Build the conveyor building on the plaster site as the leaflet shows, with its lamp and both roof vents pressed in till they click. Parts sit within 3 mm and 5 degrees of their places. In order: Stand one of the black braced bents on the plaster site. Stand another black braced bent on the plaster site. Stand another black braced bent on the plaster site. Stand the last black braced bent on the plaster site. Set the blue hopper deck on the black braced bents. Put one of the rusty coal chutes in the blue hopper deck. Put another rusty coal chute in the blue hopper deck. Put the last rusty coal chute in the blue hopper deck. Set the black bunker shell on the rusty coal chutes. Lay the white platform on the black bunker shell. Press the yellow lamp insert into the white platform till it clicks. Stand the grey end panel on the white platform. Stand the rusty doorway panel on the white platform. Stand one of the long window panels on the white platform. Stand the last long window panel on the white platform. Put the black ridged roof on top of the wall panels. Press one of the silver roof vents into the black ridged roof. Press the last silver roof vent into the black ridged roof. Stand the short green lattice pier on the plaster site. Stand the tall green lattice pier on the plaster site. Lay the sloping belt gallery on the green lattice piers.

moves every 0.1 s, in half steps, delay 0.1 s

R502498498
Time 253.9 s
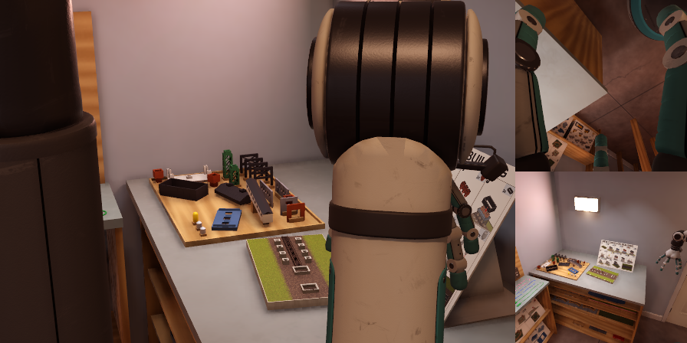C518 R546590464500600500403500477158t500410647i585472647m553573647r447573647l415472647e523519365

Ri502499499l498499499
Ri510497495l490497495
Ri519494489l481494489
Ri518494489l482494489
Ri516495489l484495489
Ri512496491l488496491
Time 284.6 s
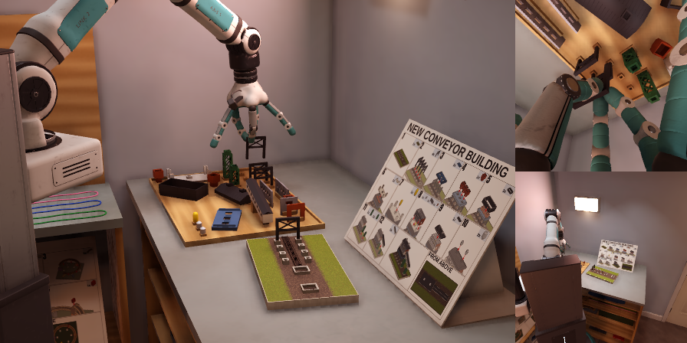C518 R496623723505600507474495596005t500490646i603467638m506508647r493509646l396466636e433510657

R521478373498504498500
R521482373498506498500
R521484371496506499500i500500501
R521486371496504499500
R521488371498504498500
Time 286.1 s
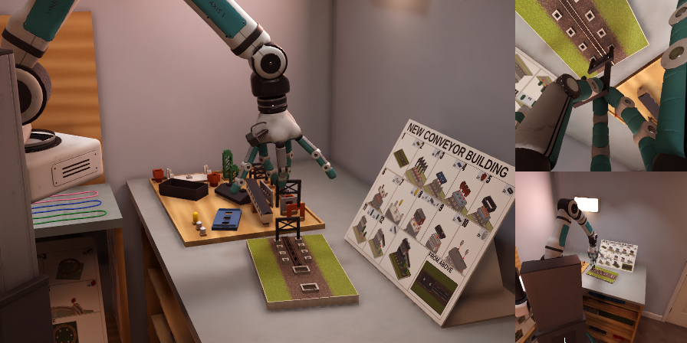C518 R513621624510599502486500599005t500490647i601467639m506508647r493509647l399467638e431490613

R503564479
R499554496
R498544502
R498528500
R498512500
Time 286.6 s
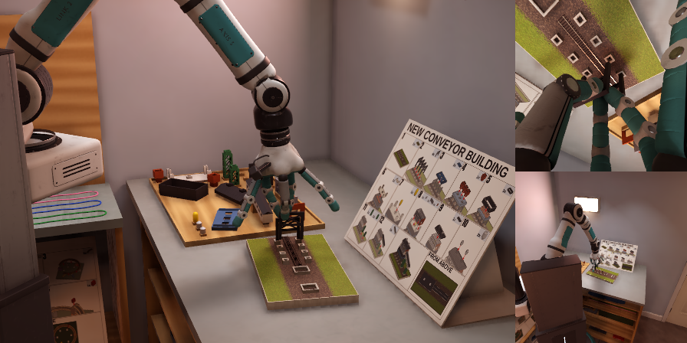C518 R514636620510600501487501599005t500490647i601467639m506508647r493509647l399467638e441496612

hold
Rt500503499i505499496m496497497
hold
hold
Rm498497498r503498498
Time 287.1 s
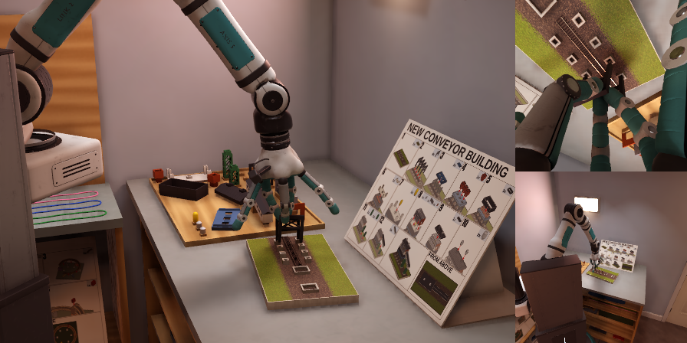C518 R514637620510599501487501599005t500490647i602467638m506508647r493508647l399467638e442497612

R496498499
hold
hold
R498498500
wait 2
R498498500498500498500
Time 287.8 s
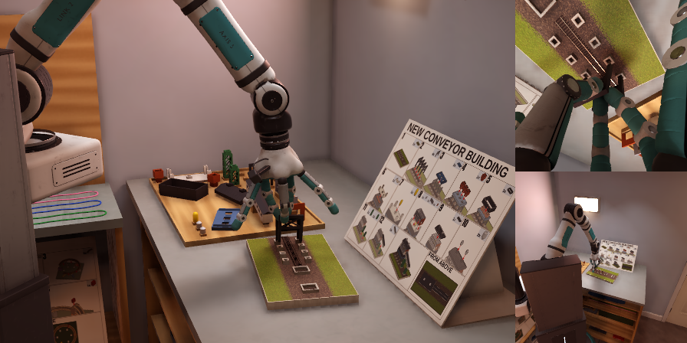C518 R514637620510599501487501599005t500490647i602467638m506508647r493508647l399467638e441497612

R496500501497500496500
R496502501495500495500
R496502499495500495500
R496500501495502495500
hold
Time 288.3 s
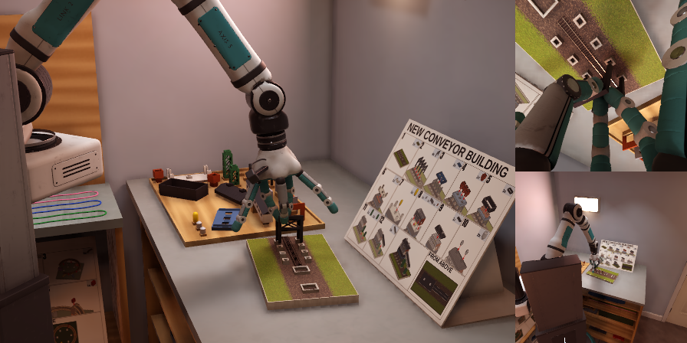C518 R513637620514599497487505599005t500490647i602467638m506508647r493508647l399467638e441497613

hold
R498500498500500498500
hold
hold
R498500498500498500500
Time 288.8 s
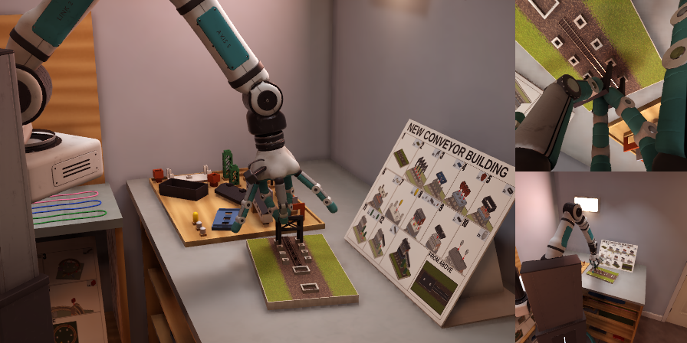C518 R513638620515599496488506599005t500490647i602467638m506508647r493508647l399467638e440496614

R498504498500498502500
R498506498
R498508500
R498508500
R498510500
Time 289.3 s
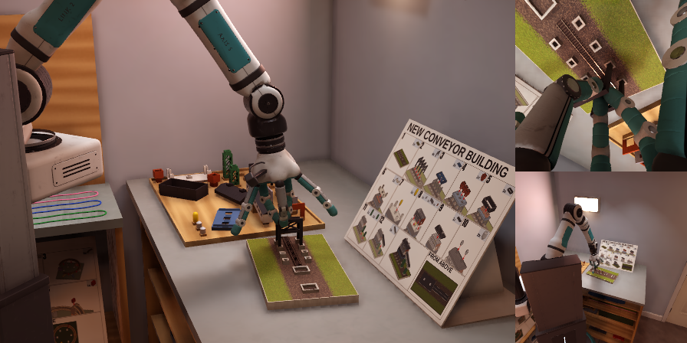C518 R513640620514599496487506599005t500490647i602467638m506508647r493508647l399467638e442497614

R498510498
R498508498
hold
R498500500
hold
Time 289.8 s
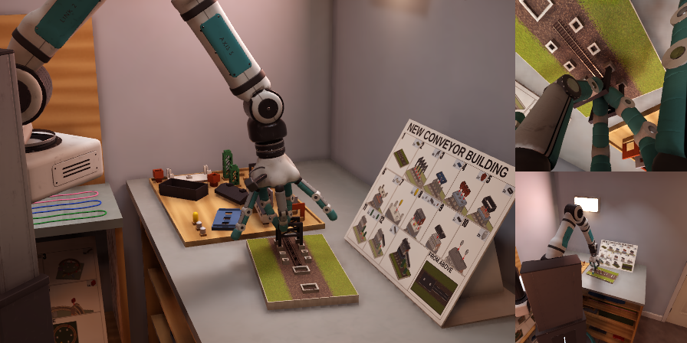C518 R513642620514599496487506599005t500490647i602467638m506508647r493508647l399467638e443498614

hold
Ri503499497r502498499
R498498500t500501500i501500499m499499500r501499500
Rt500499500i501500500m500501500r500501500
Rr500501500
Rt500499499m501501499r499501499
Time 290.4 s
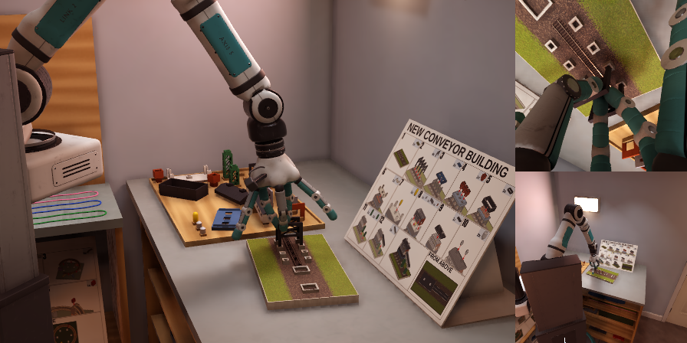C518 R513642620514599496487506599007t500489647i601468639m507509648r493509647l399467638e443498614

R498496498t500499500
R498480500t500497500i499500501m502503500r498503500
R497464509t500496500
R495462533500498502500t500497500i504498497r499502500l495499497
R493470562501496504500i507497494l492498494
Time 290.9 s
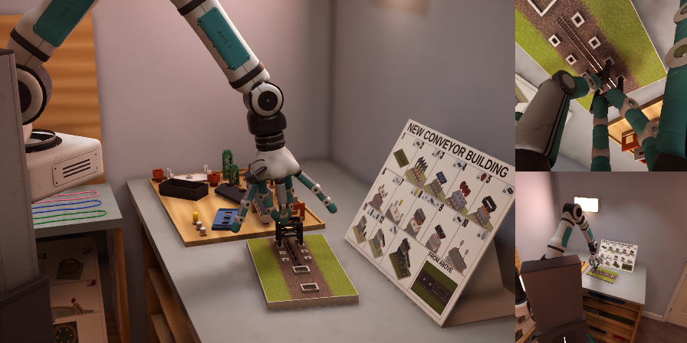C518 R513637621514599496487506599014t500485647i602467639m509512647r491512647l399467638e441497614

R492476592503496504500i509497493l491497493
R489480615503496506500i507498494
R487486627503494506500i504499496m500500499l496498496
R488490633505494505500i503499497l498499498
R488492633505494505500t500501499i502499498
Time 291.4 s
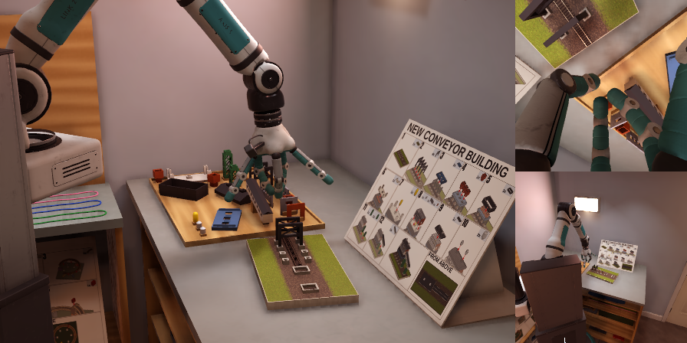C518 R510632650510599498482503598015t500484647i610464631m509512647r491512646l389464631e438496624

R488494633505494507500l497499497
R486496634505494507500
R486498634505494505500
R488500633505494505500
R488504633505494505500
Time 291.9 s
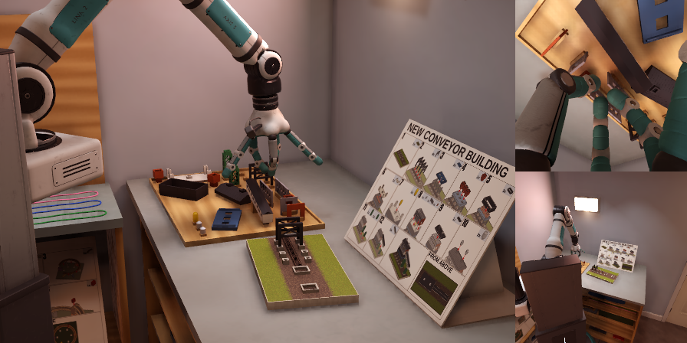C518 R507631690504600502476499597014t500485646i613463629m509512646r491512646l389464630e439505643

R488506633505494505500
R488508631505492505500
R488512619505494505500
R489518603507496505500
R493528572505496503500
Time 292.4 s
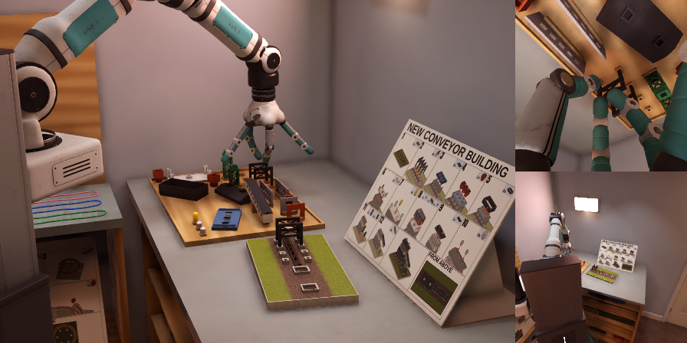C518 R504634720499600505472495596014t500485646i612463629m509512646r491512646l389464630e441517656

R496534541
R498522516
R501506504
R500498498
R499500496502500500500
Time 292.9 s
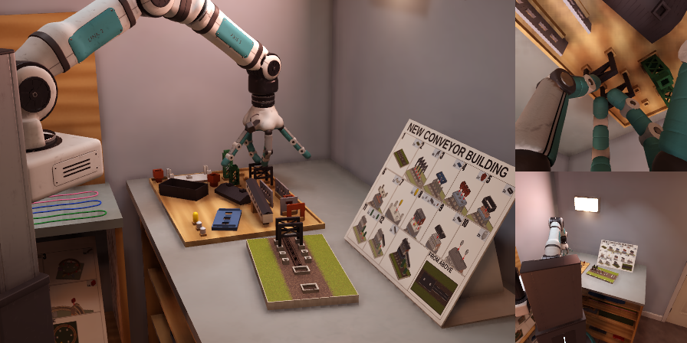C518 R504640729498600506470494595014t500485646i612463629m509512646r491512646l389464630e443526662

hold
hold
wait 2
R500496498
R502496498
hold
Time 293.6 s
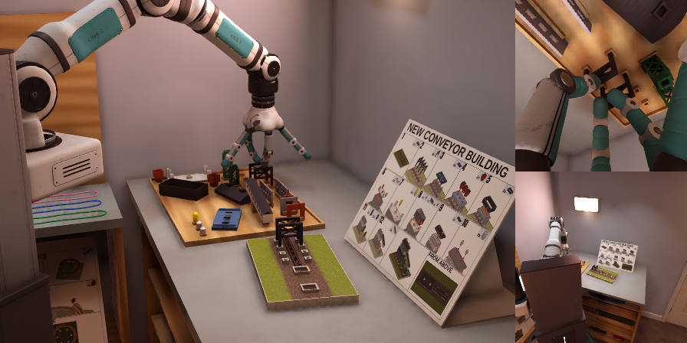C518 R504640729498600507470493595014t500485646i612463629m509512646r491512646l389464630e443526662

hold
hold
R497510496500498500500
R497520494
R499522496
R500516498
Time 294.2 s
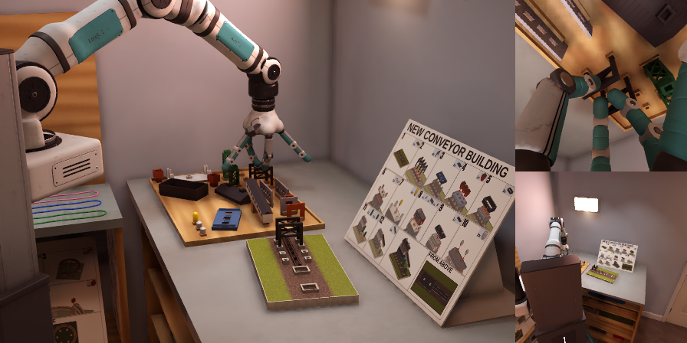C518 R504643728498600506470493595014t500485646i612463629m509512646r491512646l389464630e443527662

R500508498
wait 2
Rt500501500m499499500r501499500l499500499
Rt500504500m497497500r503497500
hold
Rt500504500m497496500r503496500
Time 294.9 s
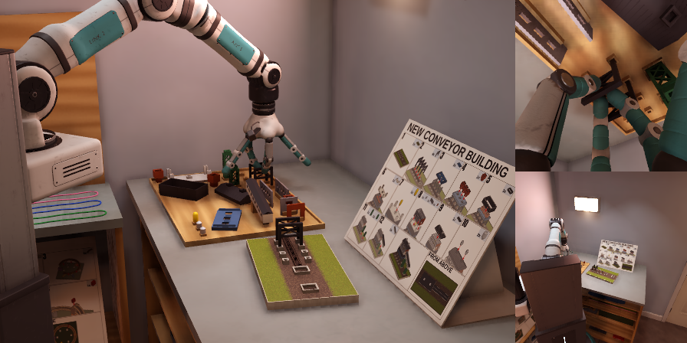C518 R504644728498600506470493595010t500487646i612463629m508511646r492511647l389464631e444528663

Rt500504500m497496500r503496500
Rt500499500m497496500r504496500
Rt500502498m499498498r502498498
Rt500503497i498501502m498497497r503497497l500500499
Rt500506498i496502504m497497497r503497497l502501501
